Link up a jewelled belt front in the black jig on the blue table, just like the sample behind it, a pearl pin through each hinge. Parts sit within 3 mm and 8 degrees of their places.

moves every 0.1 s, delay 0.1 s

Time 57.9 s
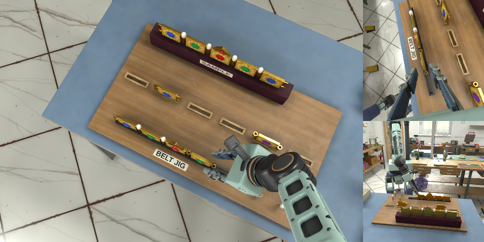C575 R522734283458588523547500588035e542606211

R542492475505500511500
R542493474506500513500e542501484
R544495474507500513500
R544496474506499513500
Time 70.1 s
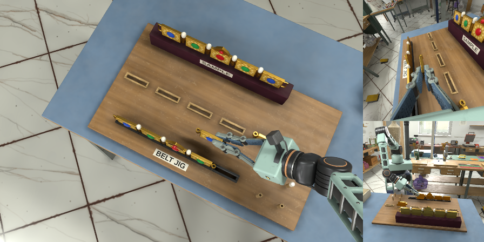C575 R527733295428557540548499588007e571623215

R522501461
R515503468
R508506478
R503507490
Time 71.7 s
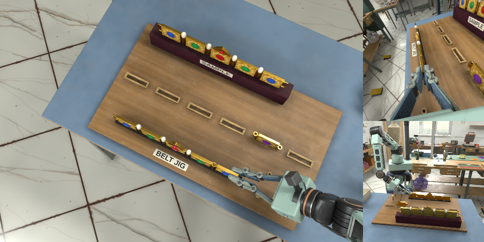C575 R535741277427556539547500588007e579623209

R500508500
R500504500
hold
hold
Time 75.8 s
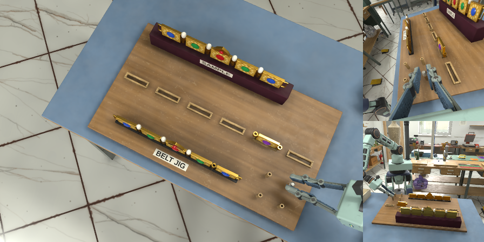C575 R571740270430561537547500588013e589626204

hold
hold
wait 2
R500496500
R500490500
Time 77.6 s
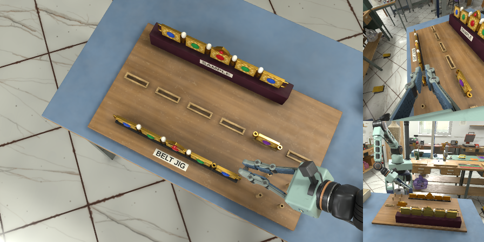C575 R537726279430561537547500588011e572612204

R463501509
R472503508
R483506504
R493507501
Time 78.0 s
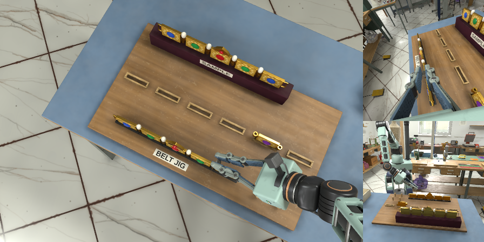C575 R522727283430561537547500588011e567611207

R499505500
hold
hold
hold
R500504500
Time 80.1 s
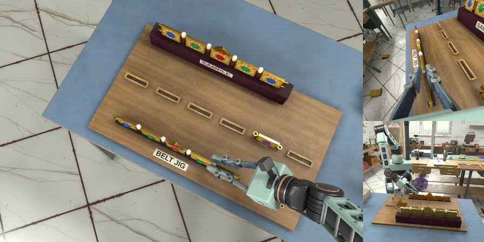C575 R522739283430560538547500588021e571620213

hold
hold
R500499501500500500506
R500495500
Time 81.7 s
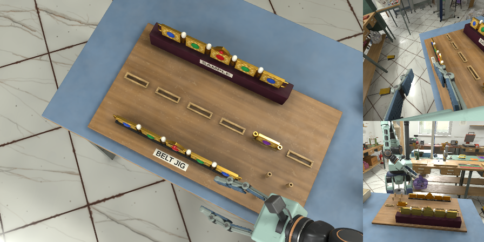C575 R518707261430561538548500588059e556592186

hold
hold
hold
hold
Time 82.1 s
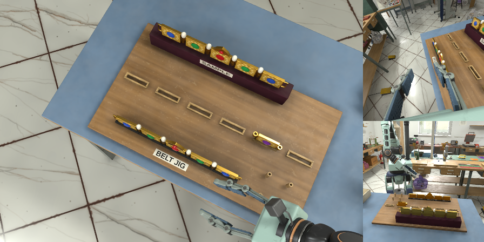C575 R518706260430561537547500588059e556592185

hold
hold
hold
hold
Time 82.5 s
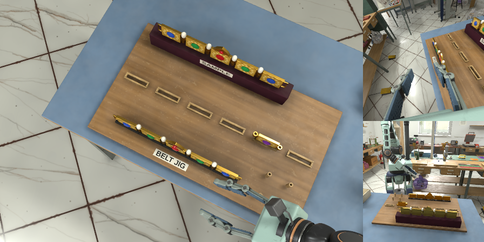C575 R518706260430561537547500588059e556592185

hold
hold
hold
hold
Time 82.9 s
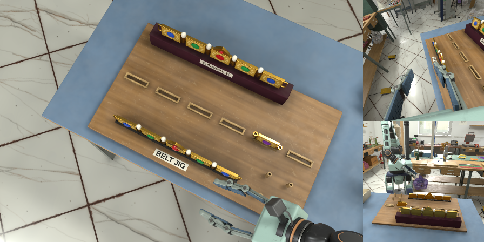C575 R518706260430561537547500588059e556592185

done
